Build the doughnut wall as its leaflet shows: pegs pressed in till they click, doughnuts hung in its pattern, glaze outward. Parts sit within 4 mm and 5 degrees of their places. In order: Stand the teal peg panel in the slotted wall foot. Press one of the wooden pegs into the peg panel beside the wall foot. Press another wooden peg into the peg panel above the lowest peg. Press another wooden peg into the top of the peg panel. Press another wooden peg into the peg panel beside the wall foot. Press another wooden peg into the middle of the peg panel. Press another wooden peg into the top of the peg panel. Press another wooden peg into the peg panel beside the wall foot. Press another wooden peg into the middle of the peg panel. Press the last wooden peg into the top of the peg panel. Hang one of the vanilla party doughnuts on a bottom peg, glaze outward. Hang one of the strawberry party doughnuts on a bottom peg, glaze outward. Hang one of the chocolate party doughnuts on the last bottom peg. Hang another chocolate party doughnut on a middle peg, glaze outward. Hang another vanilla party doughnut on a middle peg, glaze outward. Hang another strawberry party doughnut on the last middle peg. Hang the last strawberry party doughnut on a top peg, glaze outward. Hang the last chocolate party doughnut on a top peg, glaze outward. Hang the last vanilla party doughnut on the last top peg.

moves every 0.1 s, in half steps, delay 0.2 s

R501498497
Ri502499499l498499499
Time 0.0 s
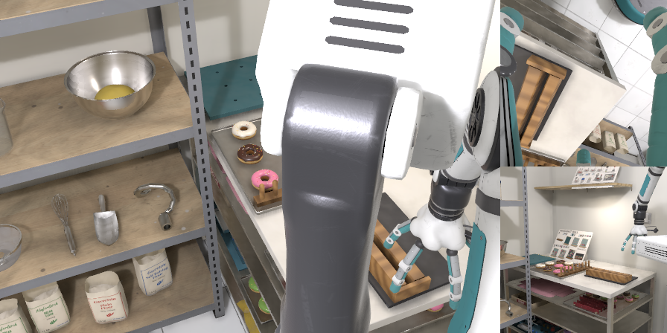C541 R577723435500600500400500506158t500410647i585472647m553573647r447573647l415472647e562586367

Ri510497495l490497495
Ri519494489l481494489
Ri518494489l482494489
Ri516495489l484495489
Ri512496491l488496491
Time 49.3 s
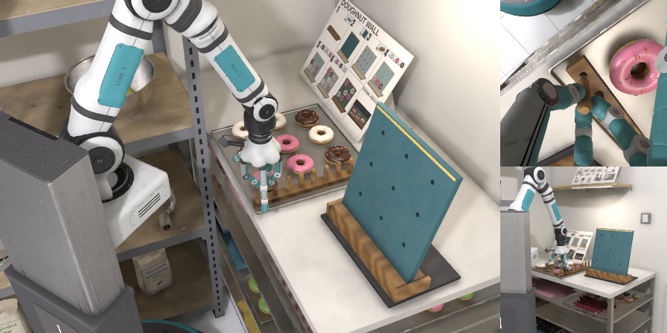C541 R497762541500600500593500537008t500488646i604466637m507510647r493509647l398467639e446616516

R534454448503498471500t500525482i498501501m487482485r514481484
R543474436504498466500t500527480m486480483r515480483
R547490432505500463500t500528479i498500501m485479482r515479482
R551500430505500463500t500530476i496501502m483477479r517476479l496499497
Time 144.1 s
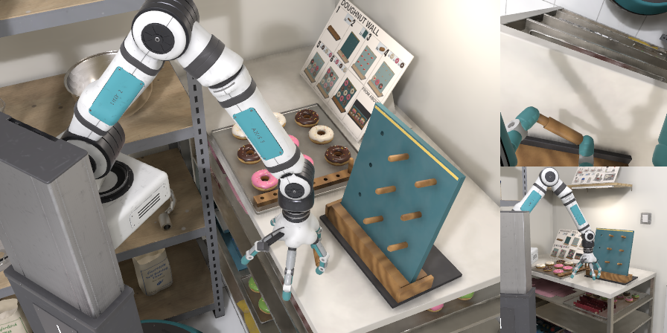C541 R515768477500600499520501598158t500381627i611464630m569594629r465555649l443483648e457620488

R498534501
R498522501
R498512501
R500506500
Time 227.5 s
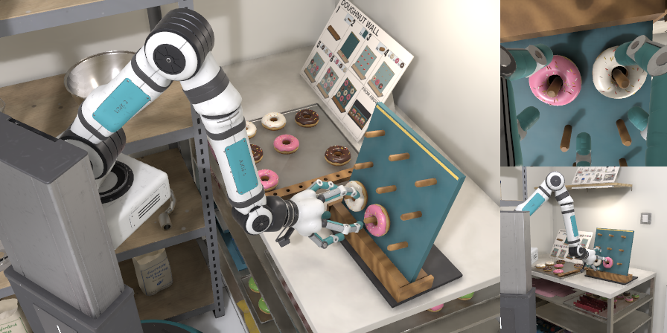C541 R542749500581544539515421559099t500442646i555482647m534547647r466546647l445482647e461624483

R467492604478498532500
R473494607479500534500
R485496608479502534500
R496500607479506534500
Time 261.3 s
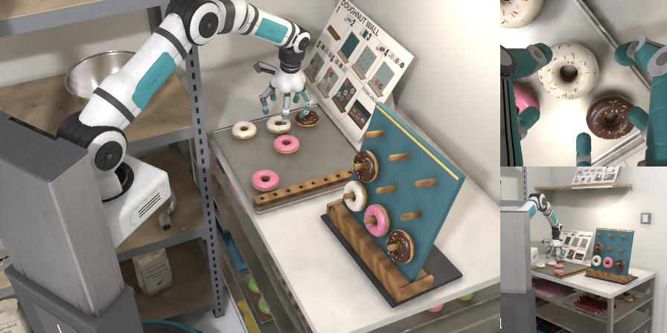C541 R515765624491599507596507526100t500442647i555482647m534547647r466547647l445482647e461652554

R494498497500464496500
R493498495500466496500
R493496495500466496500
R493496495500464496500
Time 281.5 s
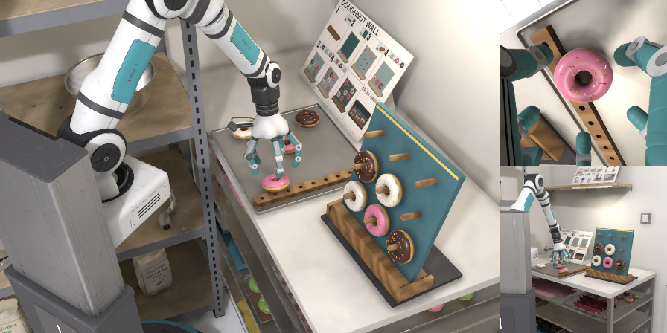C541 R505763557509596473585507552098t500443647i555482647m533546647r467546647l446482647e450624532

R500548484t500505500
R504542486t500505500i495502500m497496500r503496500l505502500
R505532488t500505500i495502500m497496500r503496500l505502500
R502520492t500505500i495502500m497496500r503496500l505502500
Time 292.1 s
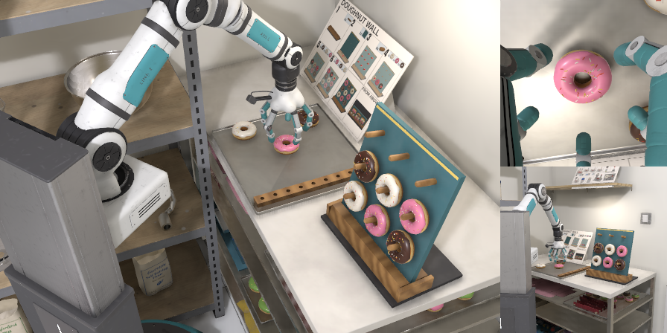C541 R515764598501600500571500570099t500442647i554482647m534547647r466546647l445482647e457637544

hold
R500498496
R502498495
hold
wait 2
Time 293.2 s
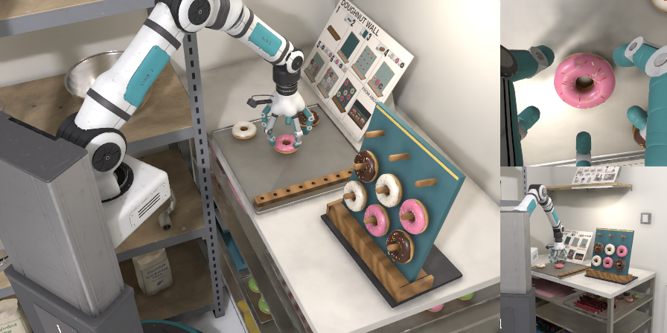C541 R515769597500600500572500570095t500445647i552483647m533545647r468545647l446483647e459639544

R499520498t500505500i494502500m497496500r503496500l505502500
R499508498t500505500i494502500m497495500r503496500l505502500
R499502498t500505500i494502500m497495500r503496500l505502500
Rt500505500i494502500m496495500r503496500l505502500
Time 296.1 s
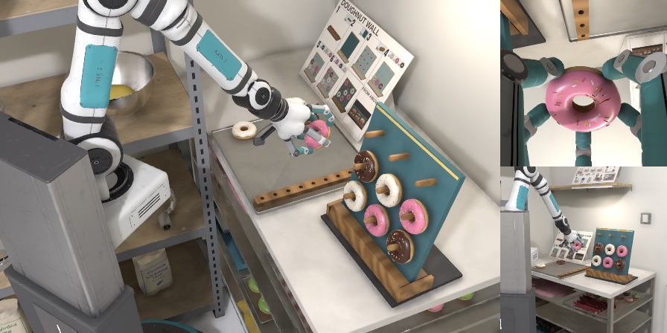C541 R532729547564570533538435565072t500457647i540487646m526535647r474536647l458487647e430608505

R526446413514502467500
R527446415513500466500
R527448420513500468500
R532454433512500471500
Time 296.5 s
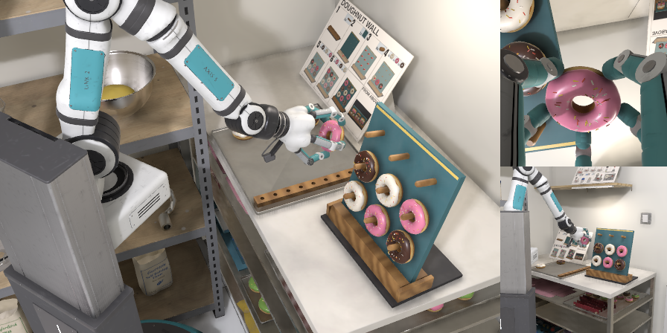C541 R538717529578549539521421558072t500457647i539487646m526535647r474536647l458487647e426606498

R538464448509500475500
R540480472507500483500
R537494494504500491500
R523500501
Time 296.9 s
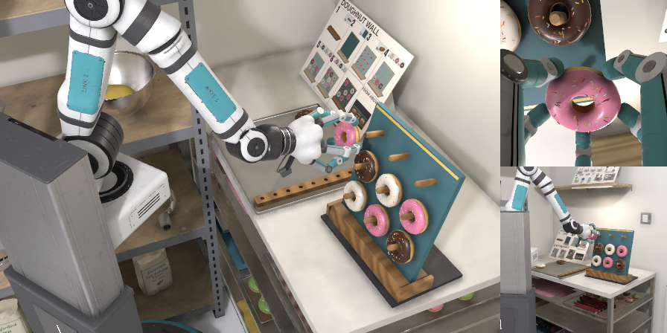C541 R545707514586528543503414551072t500457647i539487646m526535647r474536647l458487647e430608494

R507498501499500498500
hold
hold
hold
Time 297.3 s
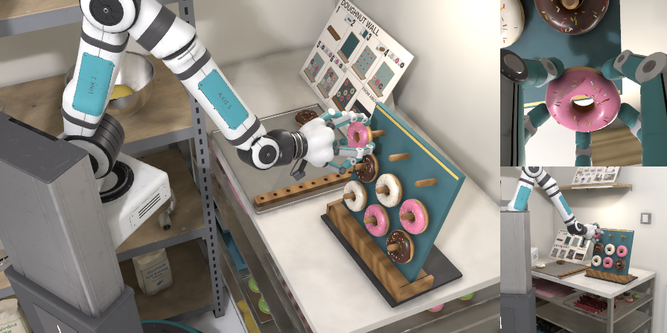C541 R550706513587524543499413550072t500457647i539487646m526535647r474536647l458487647e436609493

hold
R499500503
hold
hold
hold
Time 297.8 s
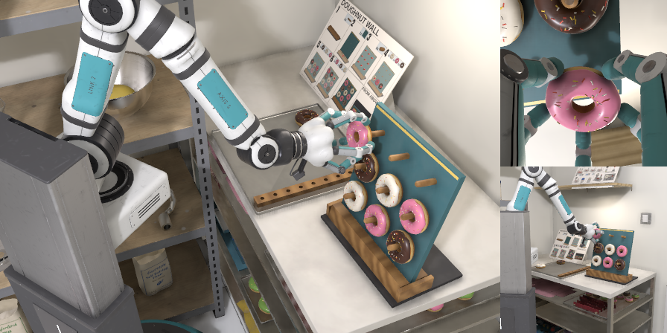C541 R550706514587524543499413550072t500457647i539487646m526535647r474536646l458487646e435609493

R507500505
R516502512501502497500
R524504515
R528506514
R530506514
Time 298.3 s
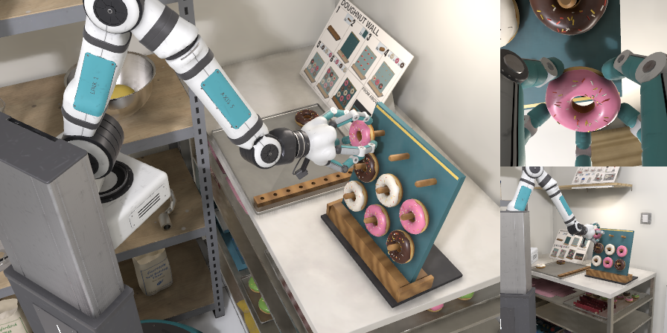C541 R552707515588523542499413550071t500457647i539487646m526535647r474536646l458487646e437610494

R528508514
R525508514
R522506511
R515504508
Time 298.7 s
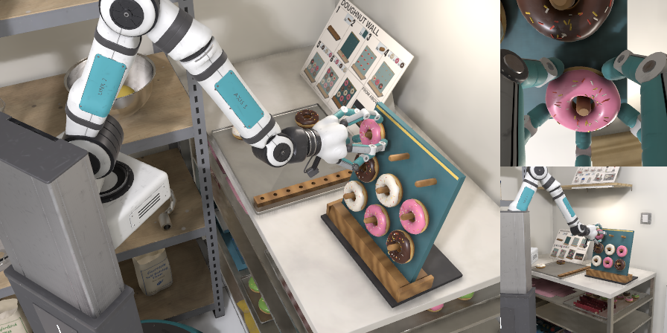C541 R559709518588523542499413550071t500457647i539487646m526535647r474536646l458487646e443612495

R507504505
hold
hold
hold
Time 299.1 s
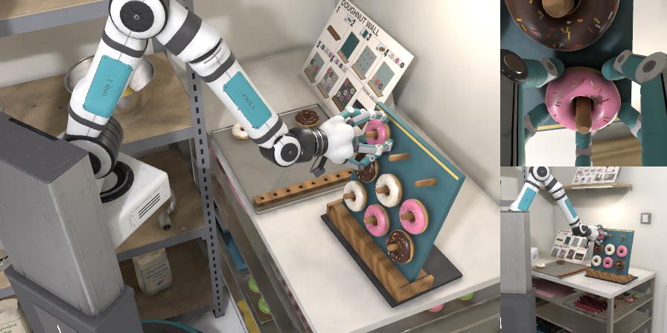C541 R562710520588523542499413550071t500457647i539487646m526535647r474536646l458487646e446614495

R499500498t500502499i498500500m498498499r501498499l502501499
Rt500501500i499500500m499499500r500499500l501500500
R497500499t500499500i501500500m500501500r500501500l499500500
R496498497r500501500
R495498498t500499500i502500500m501501500r499501500l499500500
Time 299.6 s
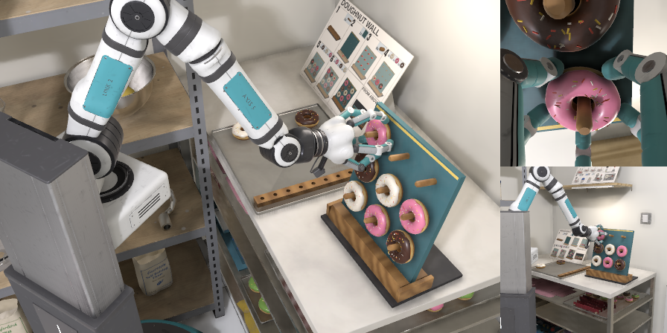C541 R562710520588523542499413550072t500456647i539487646m526535647r473536646l458487646e447614495

R494498497t500499500m501501500r499501500l499499500
R491496496t500497500i503499500m502503500r498503500l497499500
R485494492t500493500i507498500m504505500r496505500l494498500
R471492488t500491500i510497500m505508500r495508500l491497500
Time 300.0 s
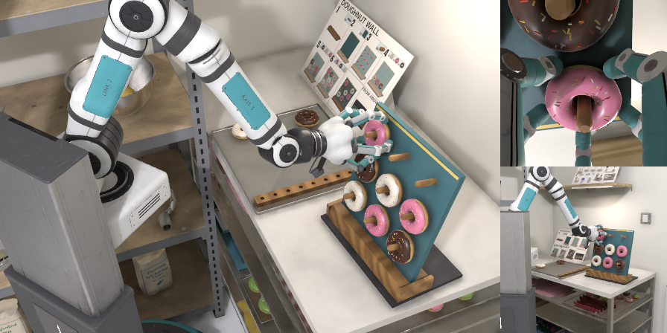C541 R561710519588523542499413550075t500455647i541487646m527537647r473537646l457486646e446614495

R458490481t500490500i512496500m506509500r494509500l490496500
R441486479499498503500t500493500m504506500r496506500
R430488487497498506500
R435506528492500518500
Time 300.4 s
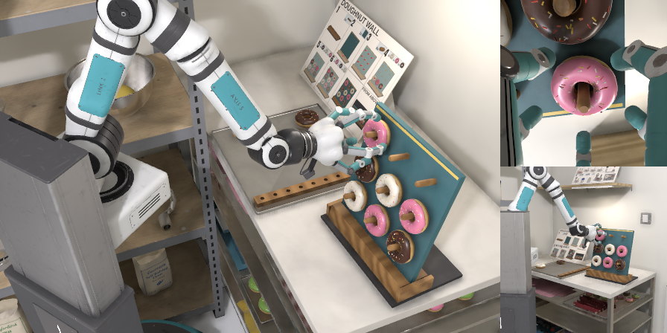C541 R554708516588523542499413550095t500445647i552483646m533545647r467545647l447483647e442611494

R451526569486500528500
R464538594483498532500
R470542597482496534500
R473542598482496534500
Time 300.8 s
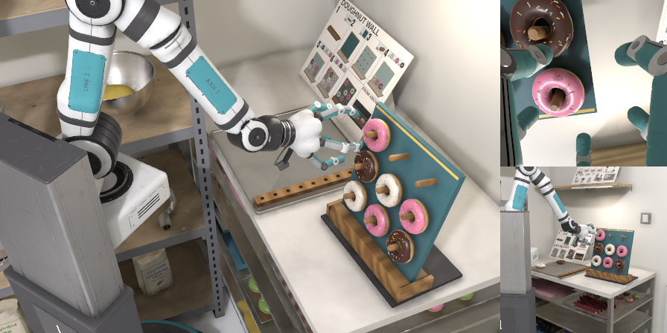C541 R542712525583539541511418556099t500442647i555482646m534547647r466547646l445482646e429607497

R476540599482498534500
R476542599481498533500
R478542600481498533500
R481542601481498533500
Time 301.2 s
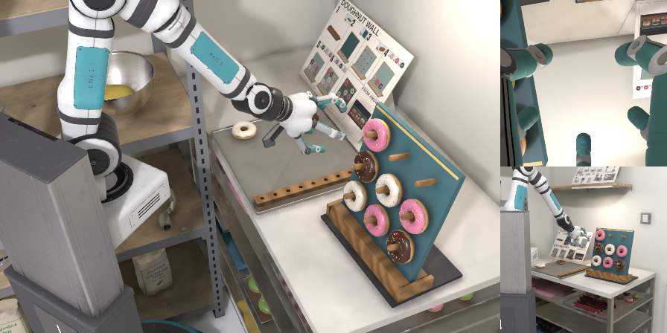C541 R536721546569563535529431566100t500442647i555482646m534547647r466547646l445482646e427607502

R485542603479500534500
R487544604481502533500
R490544605482504530500
R496542604482504530500
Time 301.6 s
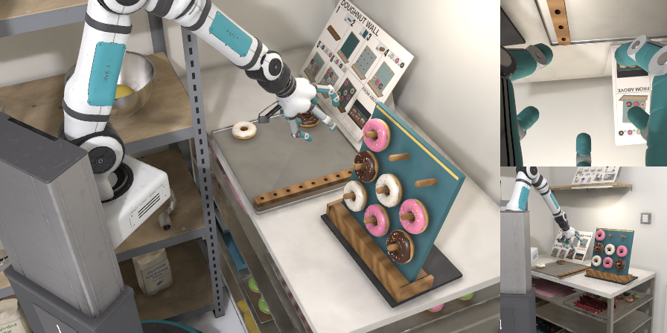C541 R533731567552582524544450575100t500442647i555482646m534547647r466547646l445482646e434610512

R500540602484506529500
R503540603486508528500
R504538602487508527500
R508538600489508526500
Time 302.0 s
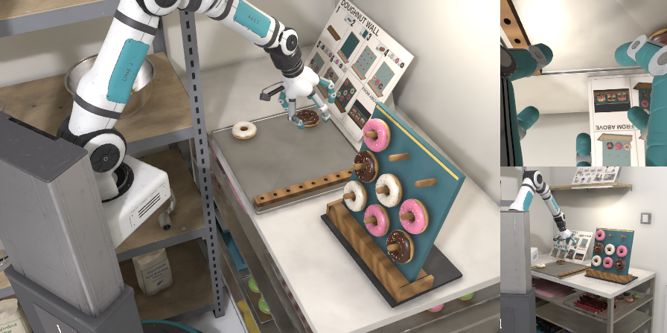C541 R532741590533594511556471578100t500442647i555482646m534547647r466547646l445482646e446620528

R509536597491508525500
R508534591494508523500
R507532585497506520500
R505536577500504516500
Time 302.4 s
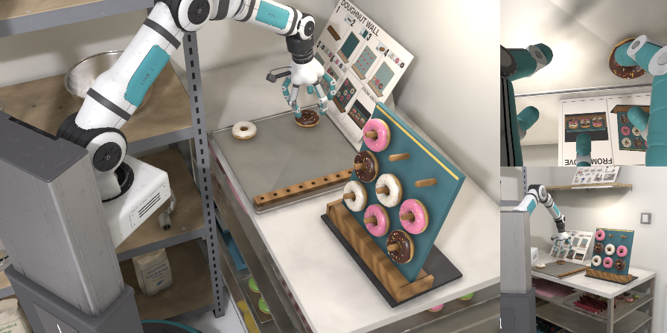C541 R533750611514599501565490576100t500442647i555482646m534547647r466547646l445482646e458638545

R503544566500504513500
R503546548503502510500
R501544527503502505500
R500530509
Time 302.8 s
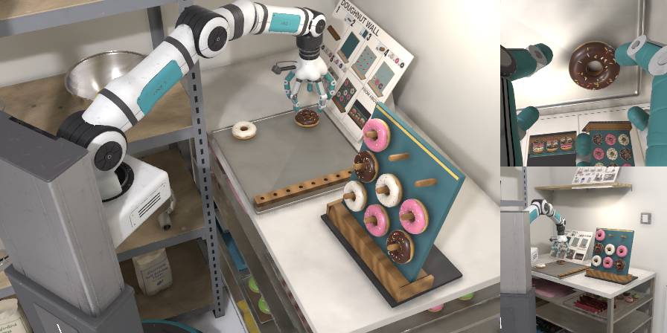C541 R534759627502600499568500573100t500442647i555482646m534547647r466547646l445482646e465661556

R498512501
hold
hold
hold
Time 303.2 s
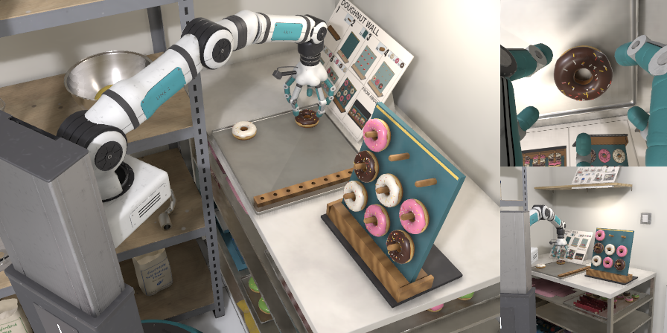C541 R534764629500600500568500573100t500442647i555482646m534547647r466547646l445482646e467670559

hold
hold
R500498496
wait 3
R496518497500498500500t500504500i497501500m498497500r502497500l503501500
R495538496t500505500i495501500m497496500r503496500l505502500
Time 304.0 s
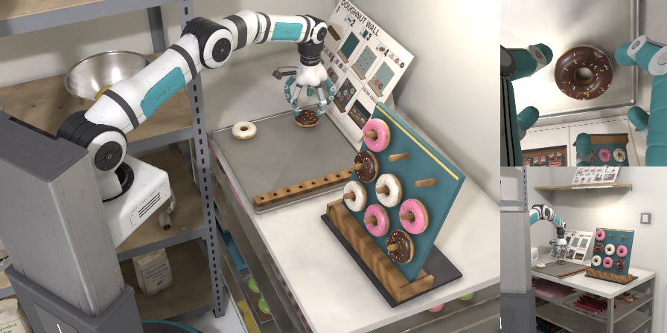C541 R534764629500600500568500573100t500442647i555482646m534547647r466547646l445482646e467670558

R495550496t500505500m497496500r503496500
R498546496t500505500i495501500m497496500r503496500l505502500
R499534498t500505500i495502500m497496500r503496500l505502500
R499522498t500505500m497496500r503496500l505502500
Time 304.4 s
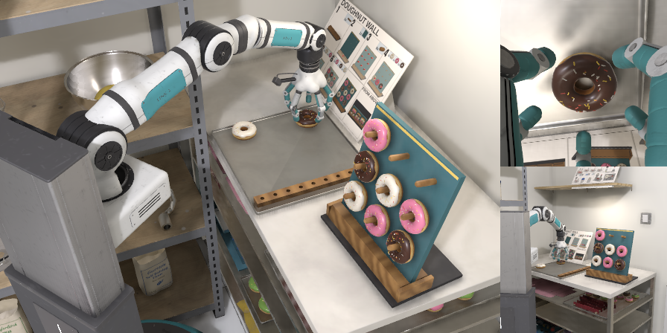C541 R533771629500600500568500574092t500447647i551483646m532544647r468544647l449483646e467673559

R499508498t500505500i496502500m497496500r503496500l505502500
Rt500505500i495501500m497496500r503496500l505501500
Rt500505500i496501500m497496500r503496500l505501500
Rt500506500i495501500m497496500r503496500l505501500
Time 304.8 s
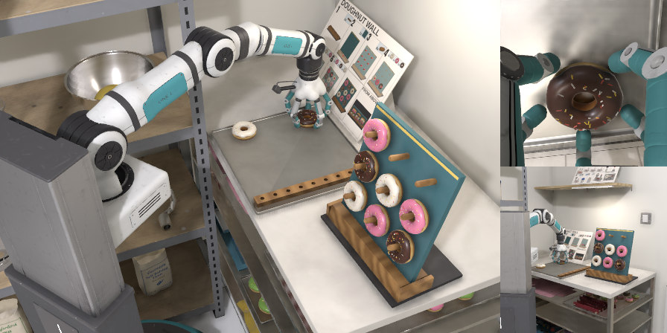C541 R533777629500600500568500574080t500453647i547485646m528539647r471540647l454485647e468677560

Rt500506500i496502500m497496500r503496500l505502500
Rt500500499i496502500m500499500r503496500l505502500
Rt500502499i499500500m499498499r501498500l501501500
Rt500504499i497501499m497496499r502497499l503501499
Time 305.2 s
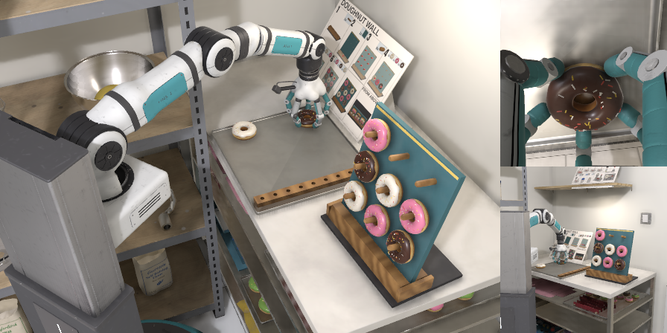C541 R533777629500600500568500574071t500458647i542486647m526536647r474536647l459487647e468677560

R499496498l502501499
R498478496
R499456494m498496499l503501499
R500436484499500498500
R501430468497500495500
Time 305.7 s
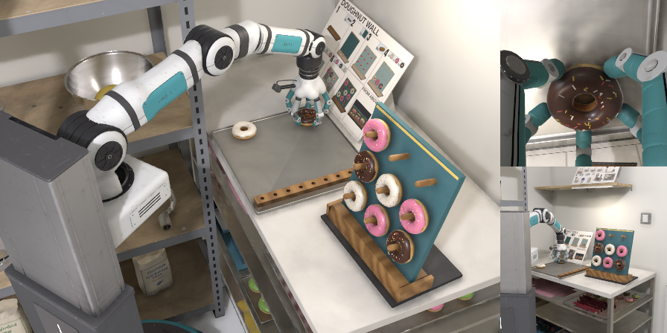C541 R533774629500600500568500574070t500458647i541487646m525536647r475535647l460487647e467675560

R500434445497498490500
R495446423498496488500
R491454410498494483500
R488458400501494481500
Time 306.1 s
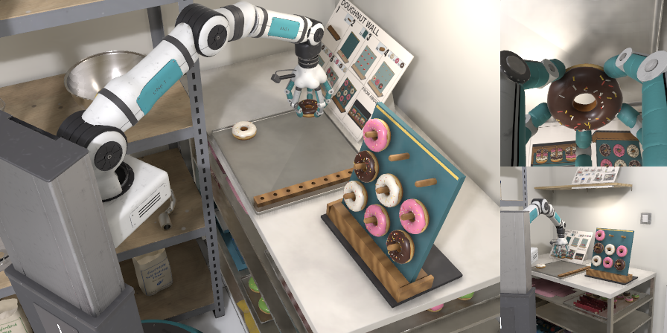C541 R534761620505600499567497574069t500459647i542487646m525536647r475535647l460487646e465660555

R486458397503492480500
R486460392503492480500
R487460394505492479500
R485460395508492480500
